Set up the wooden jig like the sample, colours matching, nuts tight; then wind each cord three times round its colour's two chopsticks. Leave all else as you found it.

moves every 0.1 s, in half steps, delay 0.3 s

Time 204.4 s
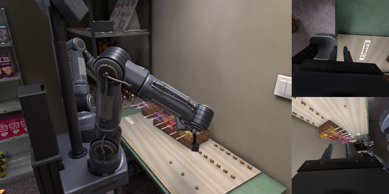C522 R536612436497562579400501495050e471534395 L433664569500600500588500547020e392541550

R499498498 L496522505
L494536509
L493544512
L495544508
L497538502
L497524499
L499516498
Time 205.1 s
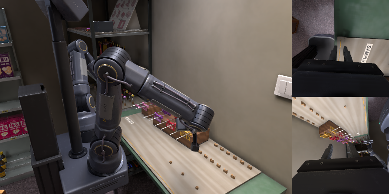C522 R536611436497562579400501495050e471534395 L432672571500600500588500547020e394547559

L499510498
hold
L497502499
hold
L497502499500500500480
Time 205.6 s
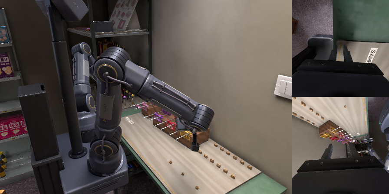C522 R536611436497562579400501495050e471534395 L432677571500600500588500547020e396549562

hold
hold
hold
hold
hold
hold
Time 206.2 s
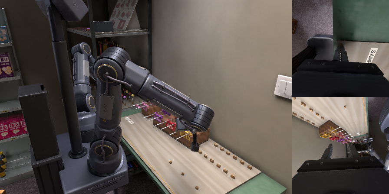C522 R536612436497562579400501495050e471534395 L432677571500600500588500547000e396550562

hold
L498488501
L501474502
L517458511
L534452519
L538460521500498500500
L530472516
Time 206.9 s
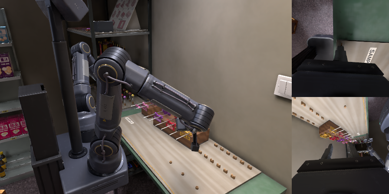C522 R536611436497562579400501495050e471534395 L433673572500600500588500547000e394547559

L514488507
hold
hold
hold
hold
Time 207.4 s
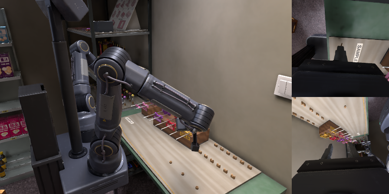C522 R536611436497562579400501495050e471534395 L439667576500600500588500548000e395546558

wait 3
L504492495500496500500
L511482488500490500500
L521468474500480500500
L533456462502470499500
L544440450501458497500
L554426441501450497500
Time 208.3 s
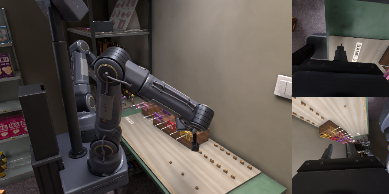C522 R536611436497562578400501495050e471534395 L441664573500600500584500554000e395544555

L560418435501444497500
L563416432499442496500
L565416431499440496500
L566414429499440496500
L566414429498440497500
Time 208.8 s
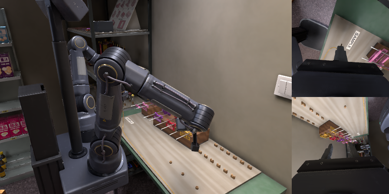C522 R536612436497562579400501495050e471534395 L455645558502600502553498585000e395537543

L564416430498440497500
L564416430498440497500
L565416431497440495500e529504519
L560418435497442495500
L558422438498446497500
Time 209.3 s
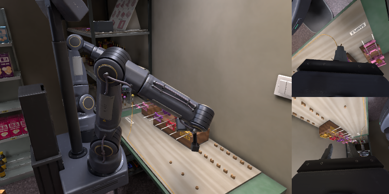C522 R536612436497562579400501495050e471534395 L473623540504600503503497600000e398536541

L550434446498454497500
L539448458498462497500
L524466470498474497500
L514478481499484498500
hold
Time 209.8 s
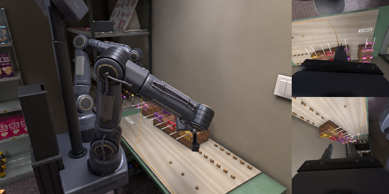C522 R536612436497562579400501496050e471534395 L486606526505600503462499593000e409537544

L502496499
hold
hold
hold
hold
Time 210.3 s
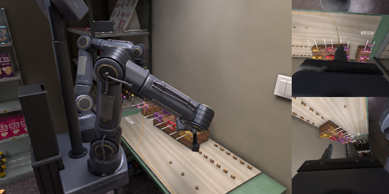C522 R536612436497562579400501495050e471534395 L489602523506600503453500588000e411537545

B497497500
B488488499
B477477498
B470469498
B469468498
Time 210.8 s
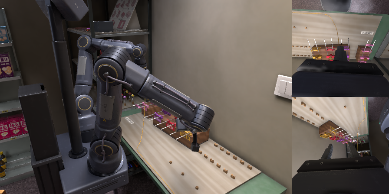C522 R536612435497562578400501496050e471534393 L489603522506600502453500589000e411537542

B476475498
B488488499
hold
hold
hold
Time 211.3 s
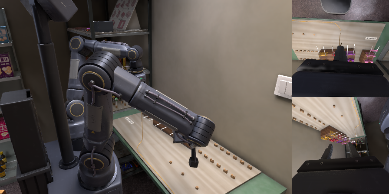C522 R530612414498561579400501496050e466534375 L484602501506600503454500589000e407537525

hold
hold
hold
hold
hold
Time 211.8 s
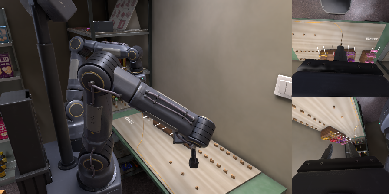C522 R531612416497562579400501496050e466534375 L485602503506600503454500589000e407537525

hold
hold
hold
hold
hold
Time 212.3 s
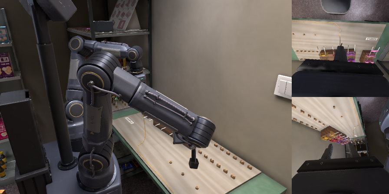C522 R531612416497562579400501496050e466534375 L485602503506600503454500589000e407537525

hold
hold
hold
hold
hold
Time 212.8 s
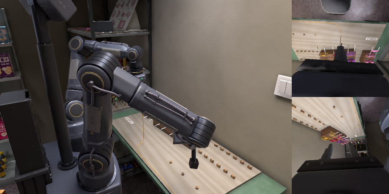C522 R531612416497562579400501496050e466534375 L485602503506600503454500589000e407537525

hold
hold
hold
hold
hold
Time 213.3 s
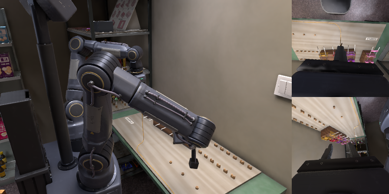C522 R531612416497562579400501496050e466534375 L485602503506600503454500589000e407537525

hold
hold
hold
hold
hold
